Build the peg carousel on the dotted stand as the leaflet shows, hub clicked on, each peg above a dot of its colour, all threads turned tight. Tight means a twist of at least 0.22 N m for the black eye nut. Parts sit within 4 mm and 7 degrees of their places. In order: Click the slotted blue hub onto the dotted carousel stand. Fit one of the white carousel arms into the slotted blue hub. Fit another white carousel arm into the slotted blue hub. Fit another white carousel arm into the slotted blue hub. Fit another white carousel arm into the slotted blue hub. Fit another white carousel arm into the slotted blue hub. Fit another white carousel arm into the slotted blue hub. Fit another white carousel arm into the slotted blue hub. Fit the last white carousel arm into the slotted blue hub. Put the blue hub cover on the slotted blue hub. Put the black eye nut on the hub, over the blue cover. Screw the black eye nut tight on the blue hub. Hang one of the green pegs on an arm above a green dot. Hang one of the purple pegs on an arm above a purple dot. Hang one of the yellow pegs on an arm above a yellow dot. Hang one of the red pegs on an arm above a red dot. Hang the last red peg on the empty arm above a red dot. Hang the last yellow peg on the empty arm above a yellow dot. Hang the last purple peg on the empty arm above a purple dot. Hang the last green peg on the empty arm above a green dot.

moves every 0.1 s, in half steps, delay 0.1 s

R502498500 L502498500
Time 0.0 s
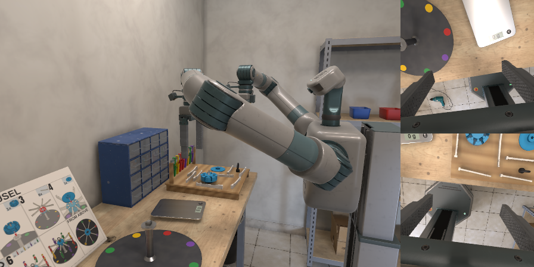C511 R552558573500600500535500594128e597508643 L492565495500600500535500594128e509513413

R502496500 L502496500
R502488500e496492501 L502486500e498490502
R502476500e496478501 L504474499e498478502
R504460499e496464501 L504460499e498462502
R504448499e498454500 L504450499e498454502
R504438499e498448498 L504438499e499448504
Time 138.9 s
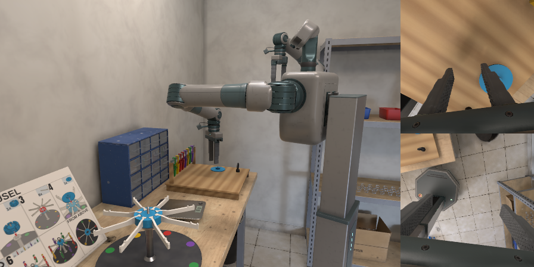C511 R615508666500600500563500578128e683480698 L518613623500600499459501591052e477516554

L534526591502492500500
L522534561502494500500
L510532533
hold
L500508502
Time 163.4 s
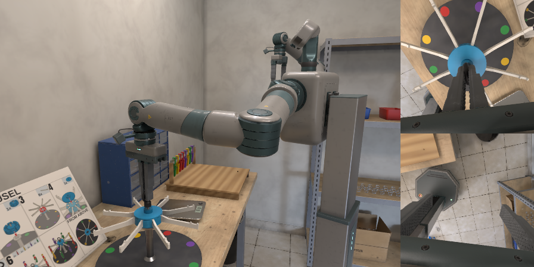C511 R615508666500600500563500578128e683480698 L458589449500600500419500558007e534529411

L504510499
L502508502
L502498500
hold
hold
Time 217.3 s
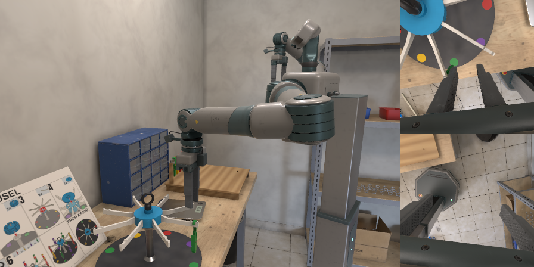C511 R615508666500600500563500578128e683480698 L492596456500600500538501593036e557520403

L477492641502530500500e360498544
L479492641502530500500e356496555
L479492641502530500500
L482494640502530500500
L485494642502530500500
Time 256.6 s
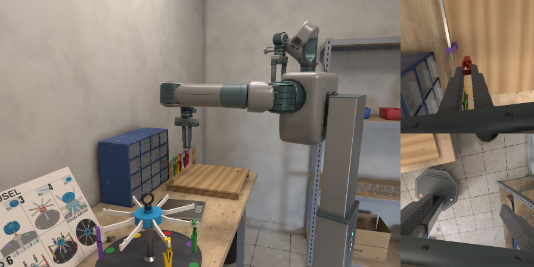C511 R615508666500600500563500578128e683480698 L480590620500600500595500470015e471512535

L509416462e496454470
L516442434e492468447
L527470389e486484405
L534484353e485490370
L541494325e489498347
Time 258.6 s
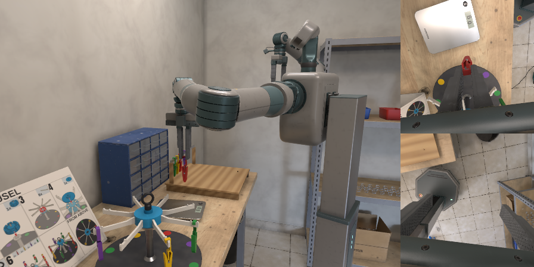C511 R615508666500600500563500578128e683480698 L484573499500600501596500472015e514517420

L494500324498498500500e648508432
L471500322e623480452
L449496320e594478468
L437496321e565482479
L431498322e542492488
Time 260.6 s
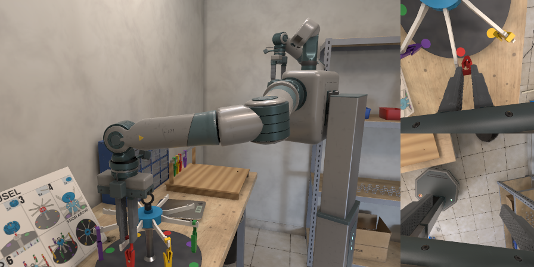C511 R615508666500600500563500578128e683480699 L454599410500600500597500474015e538521408

hold
hold
L502498500
hold
L500498502
L496496503
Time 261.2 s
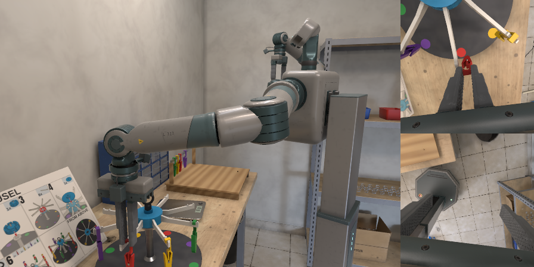C511 R615508666500600500563500578128e683480699 L453602410500600500597500474015e538521408

L493496505
L491498506
L489498506
L489498504
L489496504500502500500
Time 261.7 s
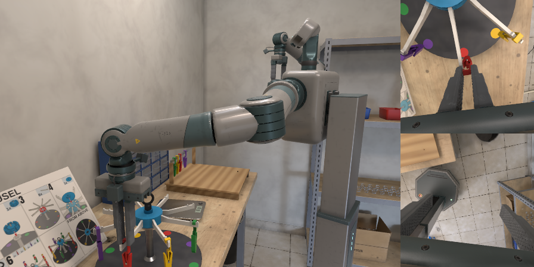C511 R615508666500600500563500578128e683480699 L451602411500600500597500474015e536521409

L489496506
L491498506
L496502503
L500506502
L502508500
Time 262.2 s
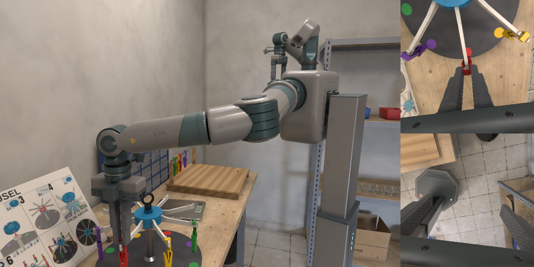C511 R615508666500600500563500578128e683480699 L449602412500600500596500473015e533521410

L504508501
L504508499
L504506501
hold
hold
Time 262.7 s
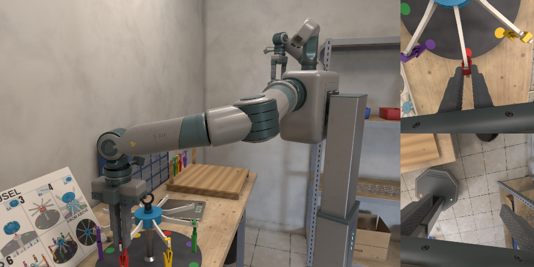C511 R615508666500600500563500578128e683480699 L449604412500600500596500473015e533521410

hold
hold
hold
hold
L505496503
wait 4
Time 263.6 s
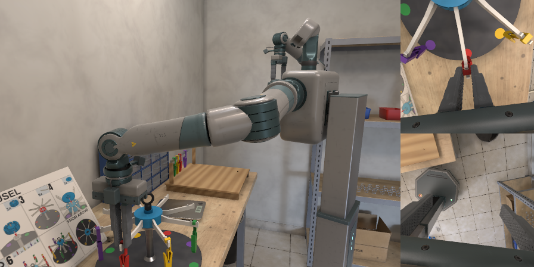C511 R615508666500600500563500578128e683480699 L449604412500600500596500473015e533521410

L502498500500500500521
hold
hold
L504496501
L505488503
L505468505
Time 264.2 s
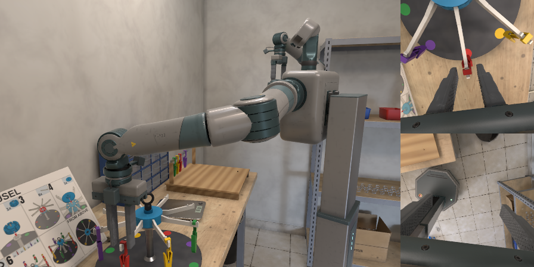C511 R615508666500600500563500578128e683480699 L449604412500600500596500473036e533521410

L505448517
L508434541
L509428569e507496497
L512426595e500498500
L516428611e491500504
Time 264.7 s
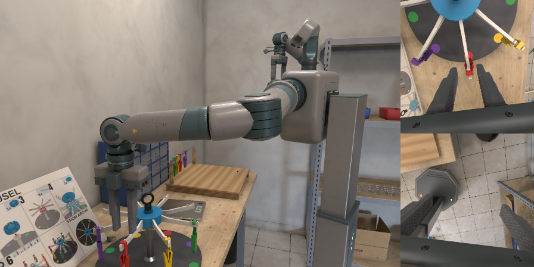C511 R615508666500600500563500578128e683480699 L450595418500600500596500473036e534519409

L515428619
L516434623502502500500
L517442627
L517454631
L519474637e450492524
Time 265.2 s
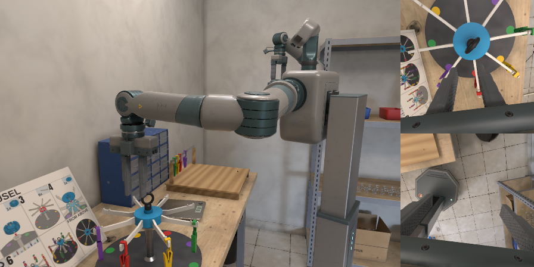C511 R615508666500600500563500578128e683480699 L452581442499600499596501473036e531518411

L517490639e443498530
L517502641
L517504639
L519506639
L519508639
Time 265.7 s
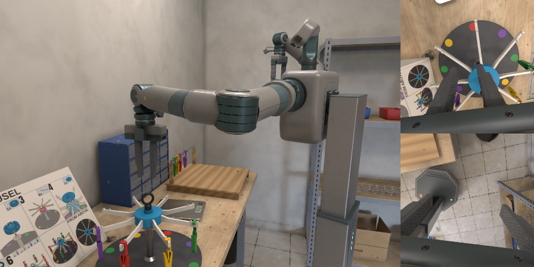C511 R615508666500600500563500578128e683480699 L455579471499600499596500472036e520517416

L519508639502502500500
L519508639
L519506641
L519506641
L517506639
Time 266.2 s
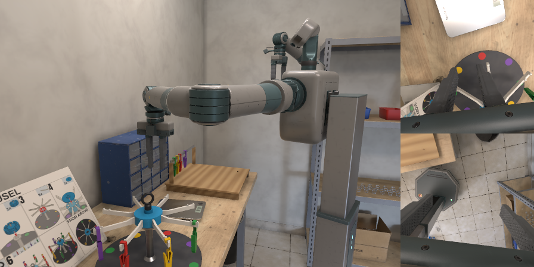C511 R615508666500600500563500578128e683480699 L458581500500600500596500472036e504514428

L517508639e415486598
L517508639e418484604
L519508639
L519506639502502500500
L519506639
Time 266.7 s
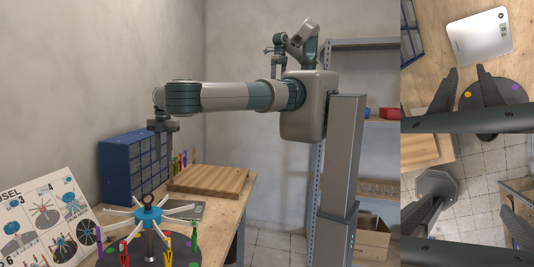C511 R615508666500600500563500578128e683479699 L461583529500600500596500472036e486511448

L519506639
L517508639e444492629
L517508639
L517506637
L517506639
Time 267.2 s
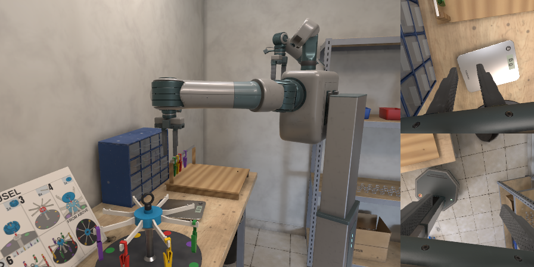C511 R615508666500600500563500578128e683480698 L464584558500600500596500471036e473509474

L517506639
L517508639e481498642
L519508637500502500500
L517508637
L517510631
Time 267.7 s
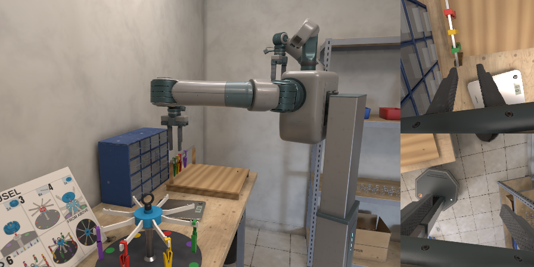C511 R615508666500600500563500578128e683480698 L467586588500600500596499470036e468509503

L515514619
L512520595502500502500
L509528566
L505530536
L503522514
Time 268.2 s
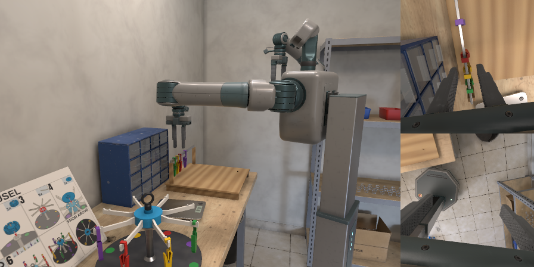C511 R615508667500600500563500578128e683480698 L470590612501600499595499470036e469512527

hold
hold
hold
hold
hold
hold
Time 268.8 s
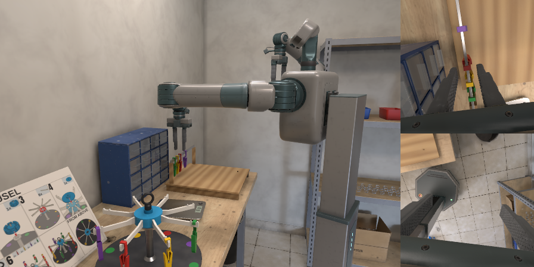C511 R615508666500600500563500578128e683480698 L470593614500600500595500470036e469514529

L499500494
hold
hold
L499498496
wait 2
L502520498
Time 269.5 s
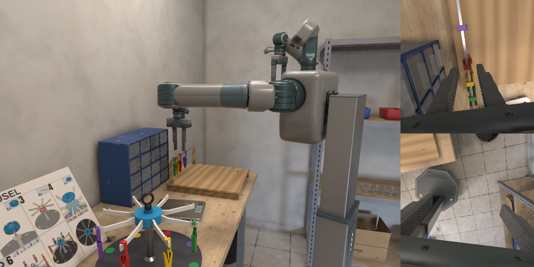C511 R615508666500600500563500578128e683480698 L470593613500600500595500470036e469514529

L502540498e502516510
L501546496e502520510
L499534496
hold
hold
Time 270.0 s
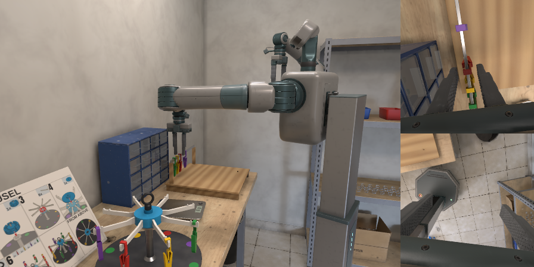C511 R615508666500600500563500578128e683480698 L470600613500600500595500470036e469517529

L502500498
hold
hold
hold
L500498498500500500464
hold
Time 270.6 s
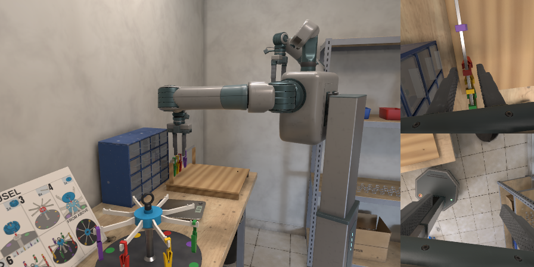C511 R615508666500600500563500578128e683480698 L470601613500600500595500470036e469517529

hold
hold
L501492496
L501482496
L505478495
L515482493
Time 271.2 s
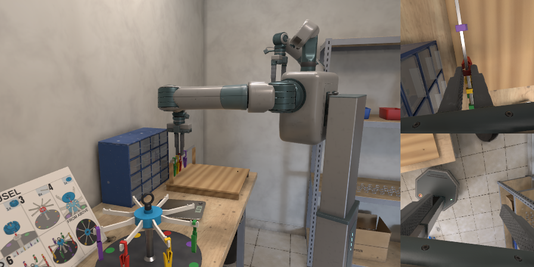C511 R615508666500600500563500578128e683480698 L470600613500600500595500470015e469517529

L530486488
L546484483
L544462483
L530428488
L514398489e500446490
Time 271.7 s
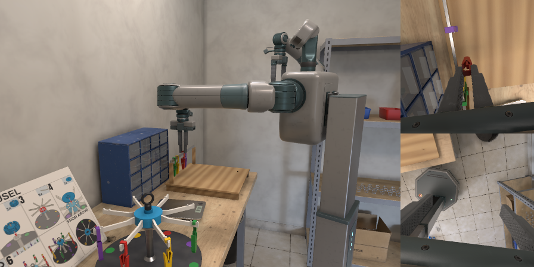C511 R615508666500600500563500578128e683480698 L476596611500600500595500470015e469515527

L504386487500494500500e502434487
L499398474500484500500
L495422454500468500500
L491452431500450498500
L486474409500436498500
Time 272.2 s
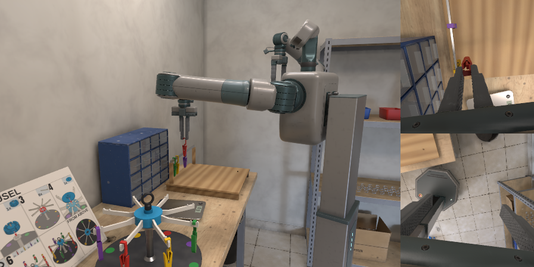C511 R616508666500600500563500578128e683480698 L477576608499600500597501478015e469503523

L486488397500426498500
L485496391500422500500
L484498389500422498500e503500402
L485500391498422498500e507498401
L487498391498422498500
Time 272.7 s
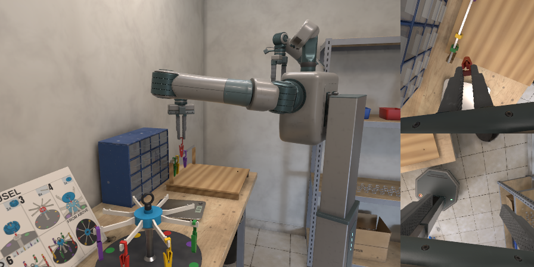C511 R615508666500600500563500578128e683480698 L474573588500600501596500528015e468502502

L487500391498420500500
L485498391500420500500
L485500391500420500500
L485500391500422498500
L487500392500422498500
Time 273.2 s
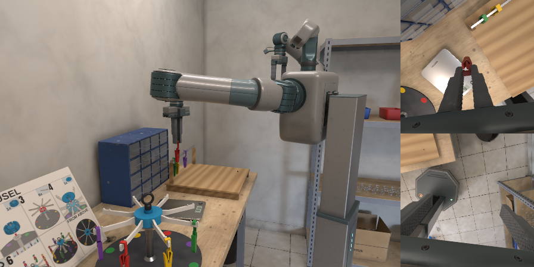C511 R615508666500600500563500578128e683480698 L471573565500600500565500576015e472503480

L487498392500422500500
L487498392498420500500e541508406
L485498393498420500500
L485498393498420500500
L487500392500422500500
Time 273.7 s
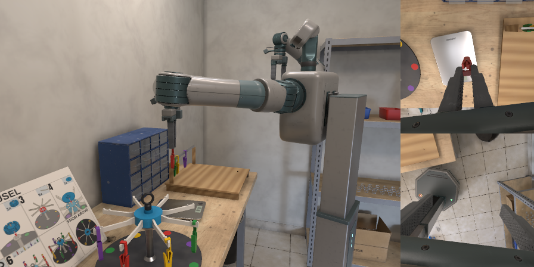C511 R615508666500600500563500578128e683480698 L468573545500600500519500598015e480506459

L487500392500422500500
L487498392500422500500
L485498393498422500500
L485498393498422500500
L487500392498420500500
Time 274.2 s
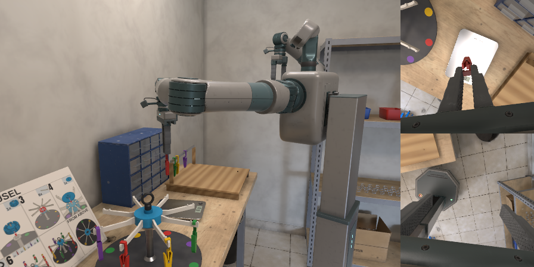C511 R615508666500600500563500578128e683480698 L464573521500600501457499590015e492510440

L487500392500420500500
L487498392500420500500
L488502396500424500500
L487510403498430500500e556520454
L491526420498442500500e546522466
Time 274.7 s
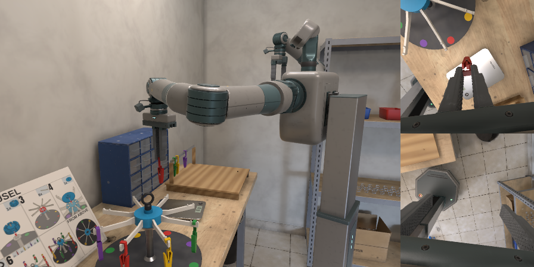C511 R615508666500600500563500578128e683480698 L461573499500600501415500553015e506515427

L497548444498460500500
L506574466500476500500
L515596483
L522602490
L523594493
